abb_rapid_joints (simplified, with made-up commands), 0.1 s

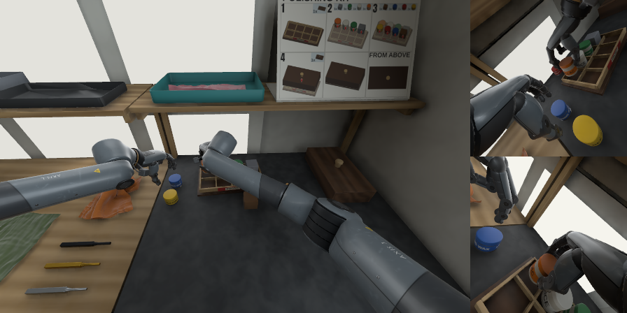R joints 64 8 -56 63 31 -52 38, 703 150 82, 15 10 -98, 85 49 18, 42, tips 17 16 124, 26 75 125, 6 73 125, -14 43 56. L joints 49 89 -65 115 59 -31 38, 610 294 100, 13 -4 -99, -93 33 -14, 64, tips 16 -6 124, 27 -87 125, 6 -87 125, -13 -40 67. Torso joints 578. Base. Head 3 38. Camera 136 4 565, 79 4 -62, 5 -100 0
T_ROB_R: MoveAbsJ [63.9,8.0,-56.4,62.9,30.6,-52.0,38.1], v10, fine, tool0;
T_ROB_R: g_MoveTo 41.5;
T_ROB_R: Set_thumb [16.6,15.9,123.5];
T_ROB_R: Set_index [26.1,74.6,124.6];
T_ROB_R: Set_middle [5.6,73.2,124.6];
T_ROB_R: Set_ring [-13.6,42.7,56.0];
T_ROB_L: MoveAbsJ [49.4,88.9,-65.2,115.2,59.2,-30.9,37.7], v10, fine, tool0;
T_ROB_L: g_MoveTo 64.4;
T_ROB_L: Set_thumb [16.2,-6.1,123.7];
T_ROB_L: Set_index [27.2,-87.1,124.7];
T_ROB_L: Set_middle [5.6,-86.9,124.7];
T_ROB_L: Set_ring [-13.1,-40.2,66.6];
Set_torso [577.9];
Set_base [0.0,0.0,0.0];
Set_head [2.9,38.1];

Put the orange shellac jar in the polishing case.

T_ROB_R: MoveAbsJ [63.9,7.6,-56.6,61.9,30.4,-51.4,38.0], v40, fine, tool0;
T_ROB_R: g_MoveTo 27.0;
T_ROB_R: Set_thumb [16.6,29.9,121.5];
T_ROB_R: Set_index [25.1,67.7,123.6];
T_ROB_R: Set_middle [5.6,66.5,122.8];
T_ROB_R: Set_ring [-13.4,42.3,56.2];
T_ROB_L: g_MoveTo 64.6;
T_ROB_L: Set_thumb [16.3,-6.0,123.7];
T_ROB_L: Set_index [27.8,-87.0,124.7];
T_ROB_L: Set_middle [5.6,-87.1,124.7];
T_ROB_L: Set_ring [-13.3,-40.3,66.1];
